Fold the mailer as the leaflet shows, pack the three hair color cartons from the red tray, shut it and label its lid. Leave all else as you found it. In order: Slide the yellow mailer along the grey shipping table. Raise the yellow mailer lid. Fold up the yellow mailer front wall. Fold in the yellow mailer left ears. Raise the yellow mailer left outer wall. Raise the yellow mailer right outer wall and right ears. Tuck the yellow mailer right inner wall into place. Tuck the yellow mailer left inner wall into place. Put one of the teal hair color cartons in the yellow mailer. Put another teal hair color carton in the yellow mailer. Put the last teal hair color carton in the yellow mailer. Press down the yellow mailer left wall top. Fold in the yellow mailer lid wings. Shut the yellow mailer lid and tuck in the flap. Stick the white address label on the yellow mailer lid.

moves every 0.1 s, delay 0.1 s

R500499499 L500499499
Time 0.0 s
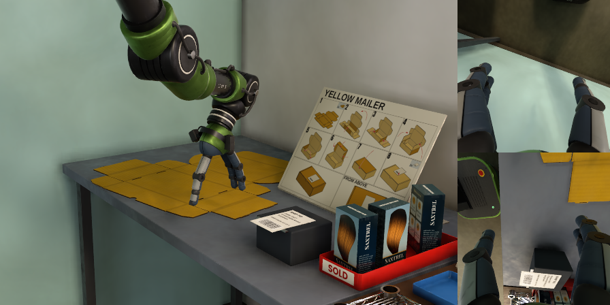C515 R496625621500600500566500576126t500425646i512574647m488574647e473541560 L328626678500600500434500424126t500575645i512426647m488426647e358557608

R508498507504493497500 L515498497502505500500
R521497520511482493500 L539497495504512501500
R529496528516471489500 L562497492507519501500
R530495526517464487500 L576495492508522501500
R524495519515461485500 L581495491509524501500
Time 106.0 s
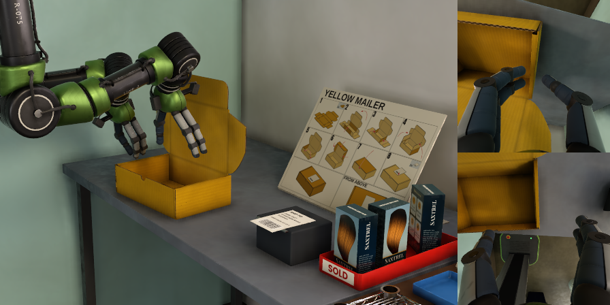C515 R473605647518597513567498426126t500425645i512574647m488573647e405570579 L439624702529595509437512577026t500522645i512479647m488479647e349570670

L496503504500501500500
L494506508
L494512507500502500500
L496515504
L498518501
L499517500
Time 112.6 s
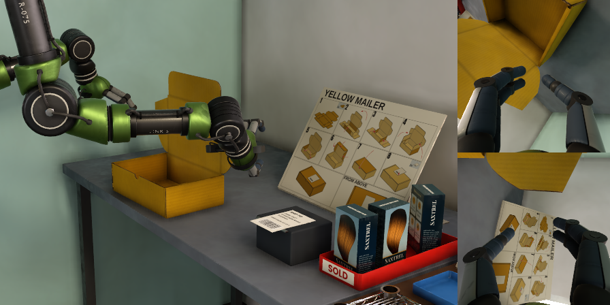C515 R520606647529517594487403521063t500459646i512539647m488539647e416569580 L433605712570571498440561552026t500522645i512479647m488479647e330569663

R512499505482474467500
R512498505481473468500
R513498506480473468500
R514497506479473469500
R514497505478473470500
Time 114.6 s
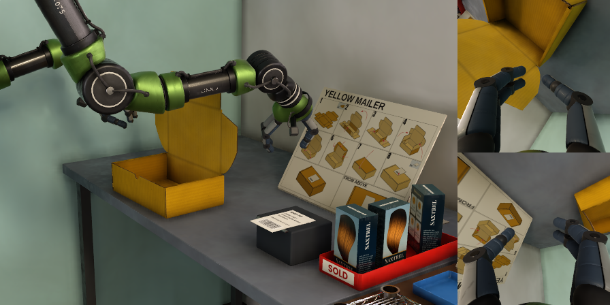C515 R537606652495585553400500491063t500459646i512539647m488539647e441561591 L433605712570571498440561552026t500522645i512479647m488479647e330569662

B505473500
B507464500
B509455500
B509449500
B510443500
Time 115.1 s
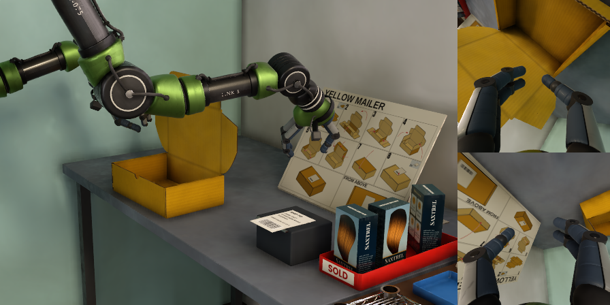C515 R550606639495585553400500491063t500459646i512539647m488539647e452561580 L446605699570571498440561552026t500522645i512479647m488479647e341569651

B511439500
B512436500
B513434500
B513433499
B512433499
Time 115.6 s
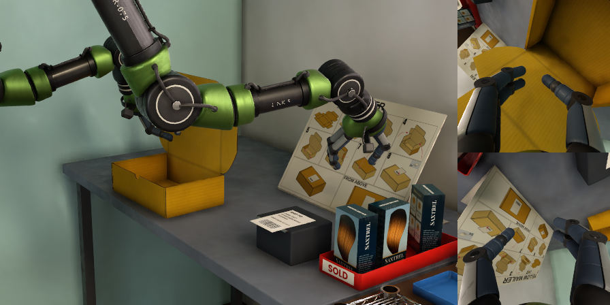C515 R573606614495585553400500491063t500459646i512539647m488539647e475561556 L470605674570571498440561552026t500522645i512479647m488479647e364569627

B512435500
B511439500
B510444500
B509450500
B509456500
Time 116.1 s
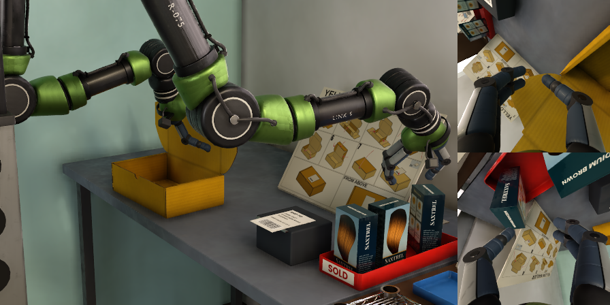C515 R597606590495585553400500491063t500459646i512539647m488539647e498561531 L493605650570571498440561552026t500522645i512479647m488479647e388569603

B507464500
B505473500
B503482500
B502491500
hold
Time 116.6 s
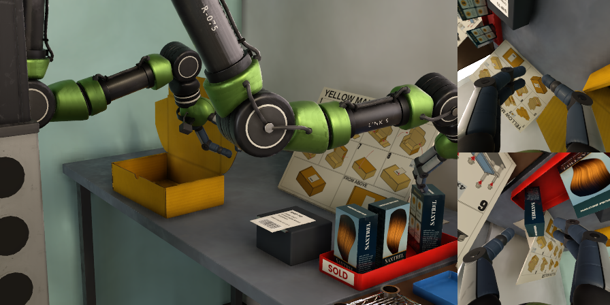C515 R608606579495585553400500491063t500459646i512539647m488539647e511561519 L504605639570571498440561552026t500522645i512479647m488479647e400569590

hold
hold
hold
hold
hold
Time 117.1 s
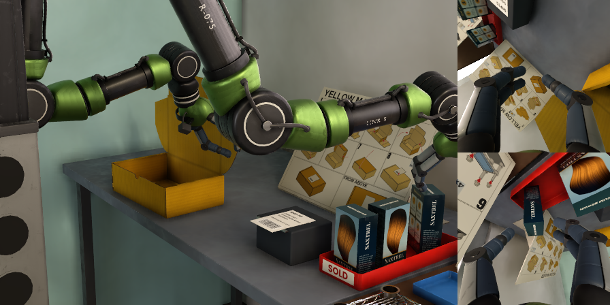C515 R607606579495585553400500491063t500459646i512539647m488539647e511561518 L504605640570571498440561552026t500522645i512479647m488479647e401569590

hold
hold
hold
R498509508
R497520516500499500500
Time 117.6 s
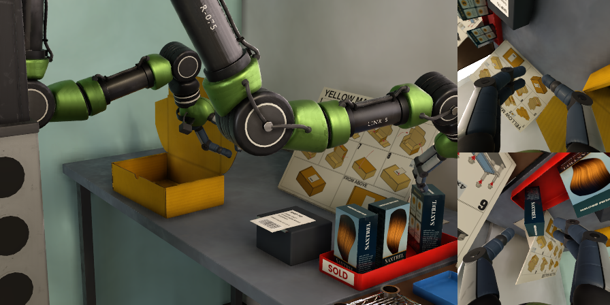C515 R608606579495585553400500491063t500459646i512539647m488539647e511561518 L504605639570571498440561552026t500522645i512479647m488479647e401569590

R496529523
R496532525
R497533521500499499500
R497535516
R497535510500499499500
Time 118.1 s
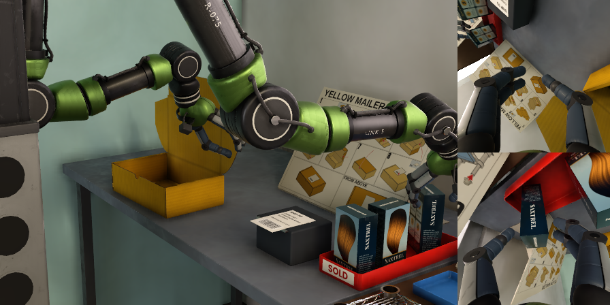C515 R607618588494585553401500490063t500459646i512539647m488539647e513559522 L504605639570571498440561552026t500522645i512479647m488479647e401569590

R498533505500499500500
R499522502
hold
hold
hold
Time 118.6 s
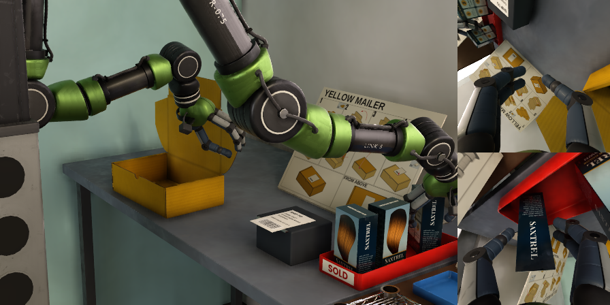C515 R606629590494585553401500489063t500459646i512539647m488539647e516557524 L504605639570571498440561552026t500522645i512479647m488479647e401569590

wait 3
R499499500
hold
hold
Rt500505500i500495500m500495500
hold
Rt500505500i500495500m500495500
Rt500505500i500495500m500495500
Rt500505500i500495500m500495500
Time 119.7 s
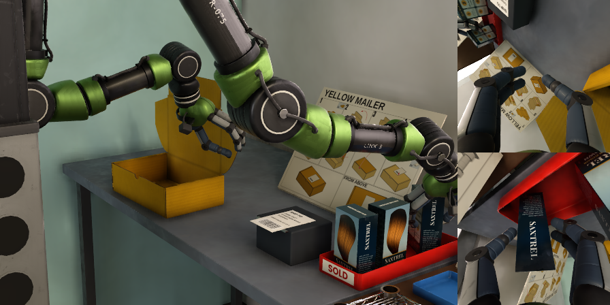C515 R606629590494585553401500489054t500464646i512535647m488535647e516557524 L504605639570571498440561552026t500522645i512479647m488479647e401569590

Rt500505500i500495500m500495500
Rt500505500i500495500m500495500
Rt500505500i500495500m500495500
Rt500501500i500498500m500495500
Rt500503499i500498499m500498499
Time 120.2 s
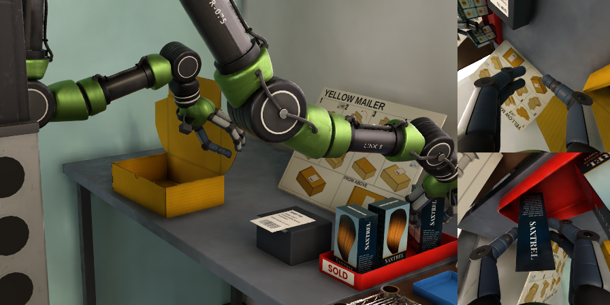C515 R606629590494585553401500489043t500469646i512529647m488528647e516557524 L504605639570571498440561552026t500522645i512479647m488479647e401569590

Rt500507498i500495499m500496499
Rt500512497i500492498m500493498
R499490500t500512497i500491498m500492498
R499475499m500491498
R497461499501500500500i500490498
R494451499503501501500
R485454501507504505500
